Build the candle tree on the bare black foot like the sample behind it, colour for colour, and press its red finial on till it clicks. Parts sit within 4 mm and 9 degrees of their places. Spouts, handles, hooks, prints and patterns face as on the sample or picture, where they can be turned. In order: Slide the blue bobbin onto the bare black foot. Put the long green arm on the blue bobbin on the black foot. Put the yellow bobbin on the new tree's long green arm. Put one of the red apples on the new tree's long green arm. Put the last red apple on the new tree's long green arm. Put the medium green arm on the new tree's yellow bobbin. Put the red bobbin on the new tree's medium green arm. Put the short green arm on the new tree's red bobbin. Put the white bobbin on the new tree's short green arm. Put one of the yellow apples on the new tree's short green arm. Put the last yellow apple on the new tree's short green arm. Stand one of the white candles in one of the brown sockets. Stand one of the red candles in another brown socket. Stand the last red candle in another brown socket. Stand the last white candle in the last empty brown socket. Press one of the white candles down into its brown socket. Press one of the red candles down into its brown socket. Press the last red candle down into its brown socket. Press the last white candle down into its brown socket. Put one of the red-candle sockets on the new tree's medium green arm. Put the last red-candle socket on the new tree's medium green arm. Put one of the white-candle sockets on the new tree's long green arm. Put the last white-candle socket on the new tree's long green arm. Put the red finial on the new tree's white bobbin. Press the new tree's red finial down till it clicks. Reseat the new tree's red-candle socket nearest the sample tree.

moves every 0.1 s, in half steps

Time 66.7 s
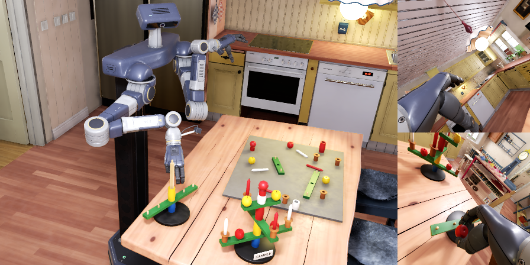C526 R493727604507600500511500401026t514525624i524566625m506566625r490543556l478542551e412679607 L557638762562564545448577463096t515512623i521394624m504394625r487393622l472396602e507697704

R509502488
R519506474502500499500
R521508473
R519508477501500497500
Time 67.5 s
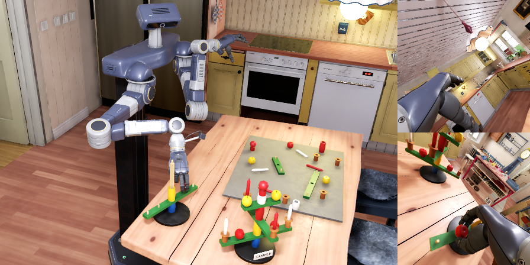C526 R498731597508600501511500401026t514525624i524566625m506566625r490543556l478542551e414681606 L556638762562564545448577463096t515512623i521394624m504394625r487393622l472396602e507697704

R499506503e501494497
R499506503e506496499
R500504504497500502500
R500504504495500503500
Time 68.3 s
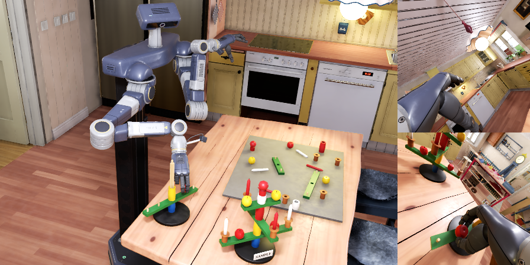C526 R498734598505600496511496401026t514525624i524566625m506566625r490543556l478542551e417681605 L556638762562564545448577463096t515512623i521394624m504394625r487393622l472396602e507697704

R497510502502500499500
R497500499505500497500
R496494498506500494500
R496494498506500494500
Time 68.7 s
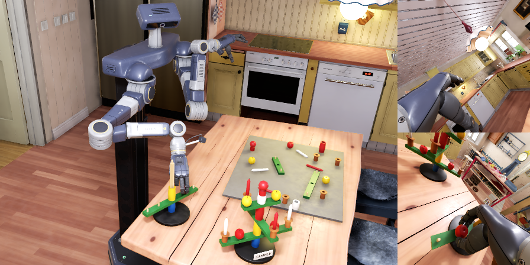C526 R498734598507600499511498401026t515525624i524566625m506566625r490543556l478542551e415682606 L556638762562564545448577463096t515512623i521394624m504394625r487393622l472396602e507697704

hold
R497496502
hold
hold
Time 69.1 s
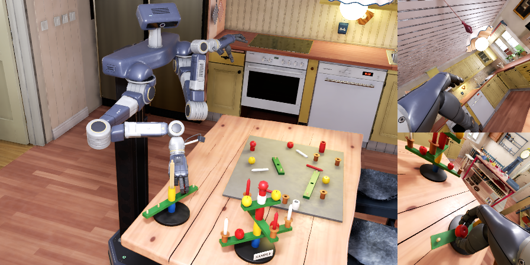C526 R498734597509600501511500401026t515525624i524566625m506566625r490543556l478542551e414682607 L556638762562564545448577463096t515512623i521394624m504394625r487393622l472396602e507697704

hold
hold
R498500501
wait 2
Rt502518496i498490498m500493498
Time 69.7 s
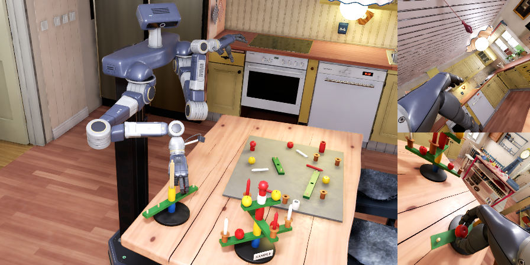C526 R498734597509600501511500401026t515525624i524566625m506566625r490543556l478542551e414682607 L556638762562564545448577463096t515512623i521394624m504394625r487393622l472396602e507697704

Rt501506499i499497499m500498499
Rt500499500i500501500m500501500
Rt500498500i500502500m500502500
Rt500498500i500503500m500503500
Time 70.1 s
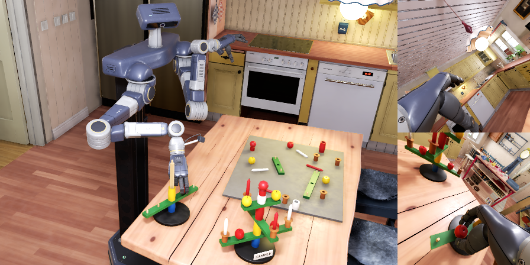C526 R498734597509600501511500401030t515523624i524568626m506567625r490543556l478542551e414682607 L556638762562564545448577463096t515512623i521394624m504394625r487393622l472396602e507697704

Rt500498500m500503500
hold
Rt500500499i500502500m500502500r500498504l500499503
Rt500501500r500499503
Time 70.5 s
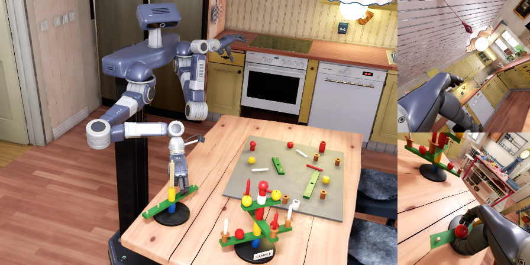C526 R498734597509600501510500401034t515521624i524570626m507571625r490542558l478541552e414682607 L556638762562564545448577463096t515512623i521394624m504394625r487393622l472396602e507697704

Rr500498507l501498506
Rr500500504l500499503
Rr500500504
Rr500500502l500500502
R498496504t500496500i500504500m500504500r500500502
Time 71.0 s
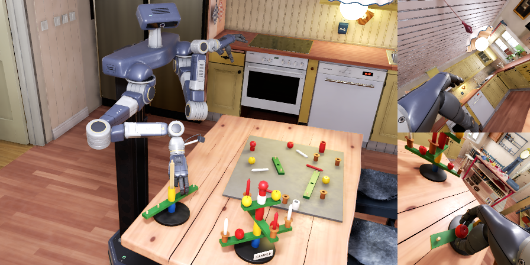C526 R498734597509600501511500401034t515522624i524571626m507571625r490541564l478540556e414682607 L556638762562564545448577463096t515512623i521394624m504394625r487393622l472396602e507697704

R498476504t500493500i500507500m500507500
R498456504r500499501l501500502e502476492
R513456506500498500500r500499501
R535466507500492500500r500499501
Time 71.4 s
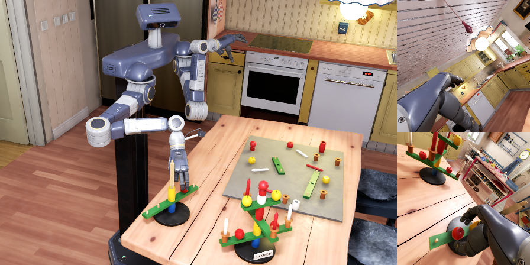C526 R499727598509600501511500401047t515516624i524578626m507578625r490541565l479539559e415678605 L556638762562564545448577463096t515512623i521394624m504394625r487393622l472396602e507697704

R567488511500486500500
R594506515500482500500e588502472
R606514517500480500500e599502477
R606514517500480500500e597504486
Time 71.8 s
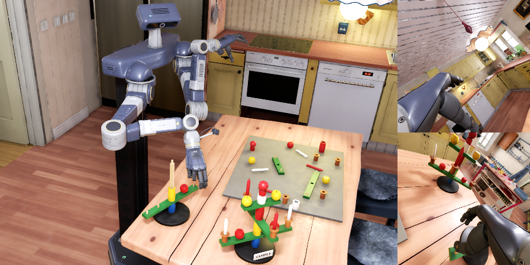C526 R518727600508600502524500403048t515515624i524578626m507578625r490540566l479540559e433678599 L557638761562564545448577463096t515512623i521394624m504394625r487393622l472396602e507697704

R605514518499480498500e592506493
R605514518499480498500e591504499
R605514518499480498500e588504505
R605514518499478498500e586500511
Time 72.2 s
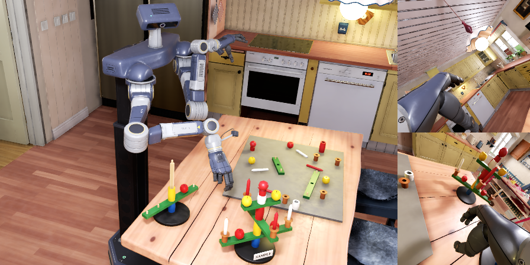C526 R542731603507600503538500408048t515515624i524578626m507578625r490540566l479540559e453679599 L556638762562564545448577463096t515512623i521394624m504394625r487393622l472396602e507696703

R606514517499478498500e585500516
R606514517499480498500e583502522
R606514517499480498500e583504529
R604512516499480498500e582502534
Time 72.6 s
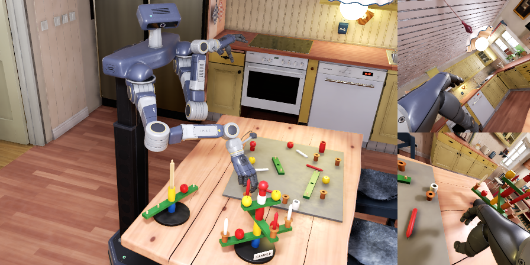C526 R566735606507600505553500415048t515515624i524578626m507578625r490540566l479540559e472679603 L557638762562564545448577463096t515512623i521394624m504394625r487393622l472396602e507697703

R601512516499480498500e579498538
R594512515499482498500e573502542
R573508512499486498500e559504539
R549506508499490498500e538500528
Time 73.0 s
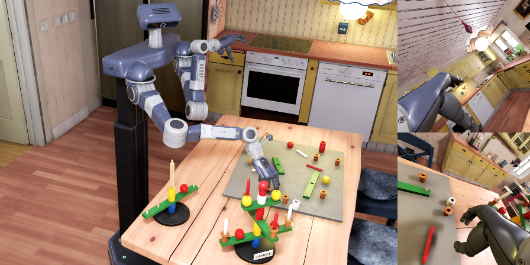C526 R586737610506600505564501423048t515515624i524578626m507578625r490540566l479540559e488679612 L557638762562564545448577463096t515512623i521394624m504394625r487393622l472396602e507696703

R523502503
hold
hold
hold
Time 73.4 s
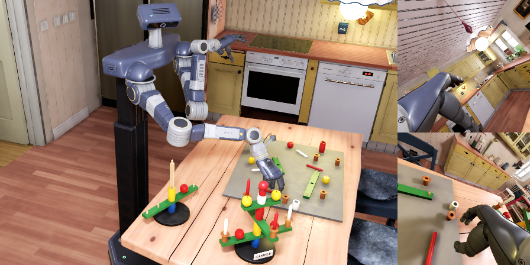C526 R589738610506600505565500424048t515515624i524578626m507578625r490540566l479540559e490679614 L556638762562564545448577463096t515512623i521394624m504394625r487393622l472396602e507696703

hold
B500500506
B500500517
B500500530
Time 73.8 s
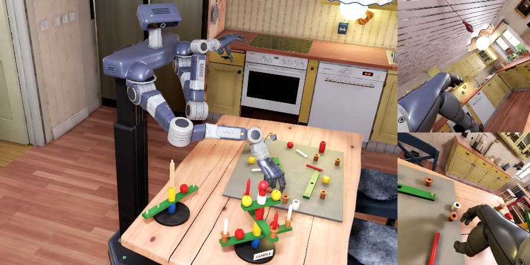C526 R592738612506600506567500426048t515515624i524578626m507578625r490540566l479540559e493679615 L556638764561564547449577462096t515512623i521394624m504394625r487393622l472396602e507696705

B500500541
B500500551
B500500559
B500500566
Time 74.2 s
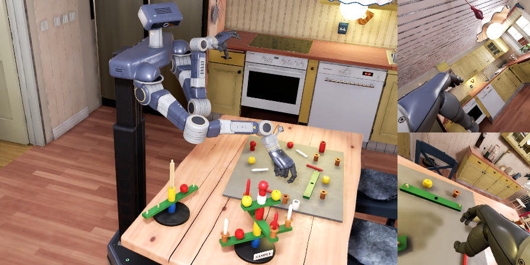C526 R608738636505600506578500437048t515515624i524578626m507578625r490540566l479540559e509679623 L549638780553564555455577454096t515512623i521394624m504394625r487393622l472396602e510696714

B499500571
B499500574
B500500575
B500500574
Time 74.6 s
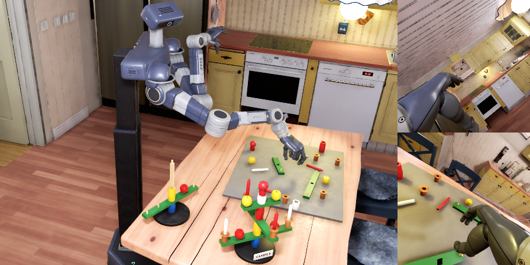C526 R624738674504600507590500456048t515515624i524578626m507578625r490540566l479540559e531679639 L534638801539564566466577445096t515512623i521394624m504394625r487393622l472396602e511696728

B500500571
B500500566
B500500559
B500500550
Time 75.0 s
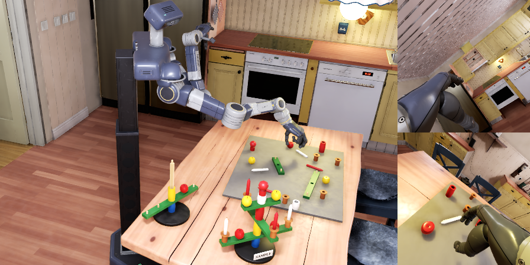C526 R631738711502600508597500475048t515515624i524578626m507578625r490540566l479540559e548679658 L518638817525564572478577439096t515512623i521394624m504394625r487393622l472396602e510696741

B500500540
B500500529
B500500517
hold
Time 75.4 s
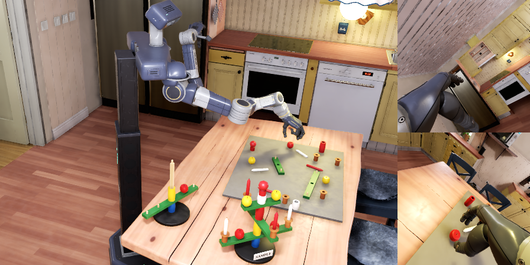C526 R632738729501600508599500484048t515515624i524578626m507578625r490540566l479540559e554679667 L509638823518564574484577438096t515512623i521394624m504394625r487393622l472396602e508696747

hold
R497514495 B500500500
R498532492
R498538492500502500500
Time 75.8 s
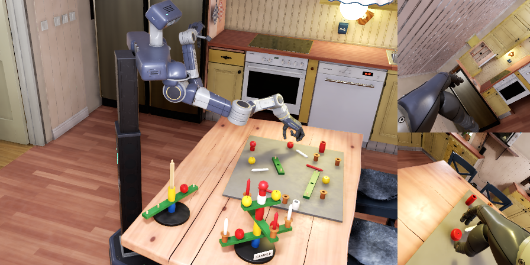C526 R632741728501600508599500485048t515515624i524578626m507578625r490540566l479540559e553681667 L509638823518564574484577438096t515512623i521394624m504394625r487393622l472396602e508696747

R496536498
R497532502
R497526502
R498512501
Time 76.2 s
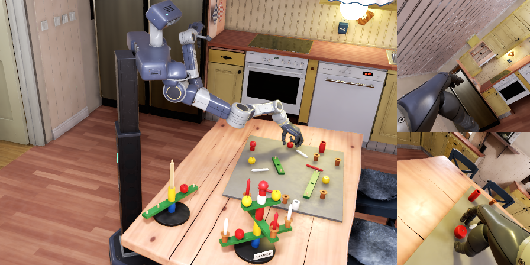C526 R632749727501600508599500484048t515515624i524578626m507578625r490540566l479540559e553685669 L509638823518564574484577438096t515512623i521394624m504394625r487393622l472396602e508696747

hold
hold
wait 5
Rt500509500i500491500m500492500
Rt500513500i500487500m500488500
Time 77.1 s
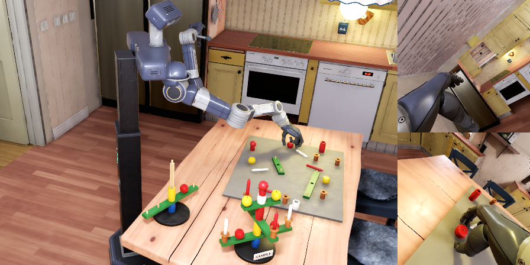C526 R632749727501600508599500484044t515517624i524576626m507576625r490540566l479540559e553685669 L509638823518564574484577438096t515512623i521394624m504394625r487393622l472396602e508696747

Rt500512500i500488500m500488500
Rt500503499i499497499m500499499
Rt501510497i499495498m499497498r500500498l500500499
Rt502520494i498492497m499493497r500500497l500500497
